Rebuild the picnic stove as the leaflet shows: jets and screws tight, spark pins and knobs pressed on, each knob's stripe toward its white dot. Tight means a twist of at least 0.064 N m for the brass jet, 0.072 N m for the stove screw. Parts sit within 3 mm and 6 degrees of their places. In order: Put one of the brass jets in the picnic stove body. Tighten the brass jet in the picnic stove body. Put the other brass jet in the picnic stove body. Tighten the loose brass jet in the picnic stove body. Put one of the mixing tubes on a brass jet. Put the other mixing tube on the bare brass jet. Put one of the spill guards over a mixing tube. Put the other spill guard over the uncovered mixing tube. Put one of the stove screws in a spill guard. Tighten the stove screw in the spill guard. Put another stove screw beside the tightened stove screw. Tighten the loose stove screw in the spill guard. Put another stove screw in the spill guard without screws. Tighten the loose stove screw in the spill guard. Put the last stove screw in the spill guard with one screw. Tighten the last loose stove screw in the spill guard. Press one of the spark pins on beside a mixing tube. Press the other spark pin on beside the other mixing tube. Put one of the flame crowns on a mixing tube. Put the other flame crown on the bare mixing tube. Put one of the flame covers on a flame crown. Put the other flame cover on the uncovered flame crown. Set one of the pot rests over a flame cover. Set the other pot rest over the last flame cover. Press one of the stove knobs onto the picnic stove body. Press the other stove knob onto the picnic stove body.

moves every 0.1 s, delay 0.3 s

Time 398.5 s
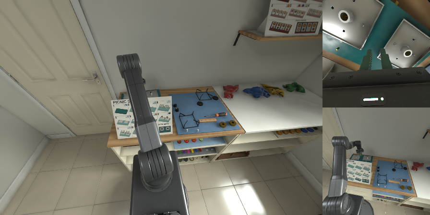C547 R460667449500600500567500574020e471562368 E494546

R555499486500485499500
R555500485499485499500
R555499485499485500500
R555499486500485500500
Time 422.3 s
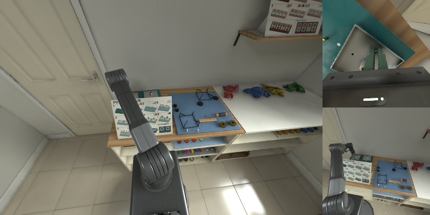C547 R420681449500600500419500559007e449583370 E494546

R502498499500560500500
R501498499500560500500
R501498499500554500500
R501498499500533500500
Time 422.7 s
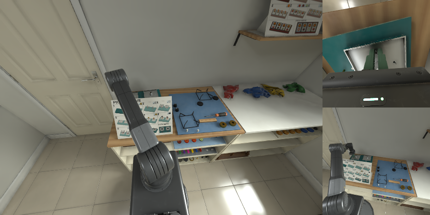C547 R420681449500600500495500600007e449583370 E494546

hold
hold
hold
hold
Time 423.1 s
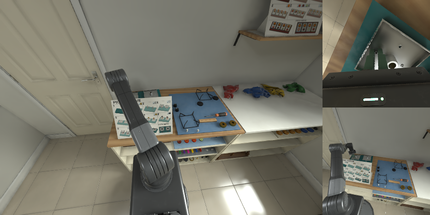C547 R420682449500600500570500571007e449583370 E494546

hold
hold
R502497499
hold
hold
R502497499500500500514
R501497499500500500510
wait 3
R501500499
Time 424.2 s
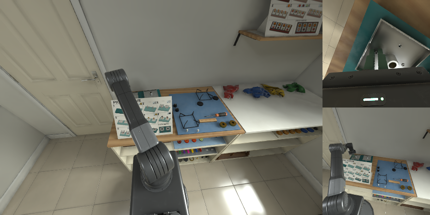C547 R420682449500600500571500571007e449583370 E494546

R501500499500495500500
R501499499500473500500
R501499499500452500500
R501499499500442500500
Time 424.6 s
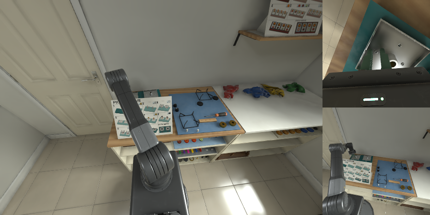C547 R420681449500600500571500571017e449583370 E494546

R501499499500440501500
R501499499500440501500
R501499499501440500500
R501499499501440500500
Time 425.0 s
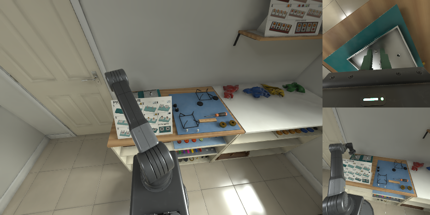C547 R420681449500600500520500598017e449583370 E494546

R501499499500440500500
R502499499500441500500
R501499499500441500500
R501498499500440500500
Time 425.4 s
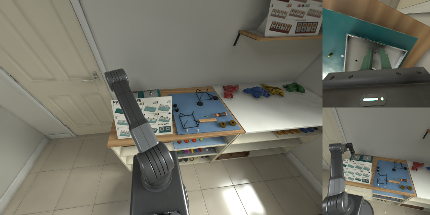C547 R420681449500600501436499577017e449583370 E494546

R501499499500440500500
R501499499501440500500
R501499499501440500500
R501499499500440500500
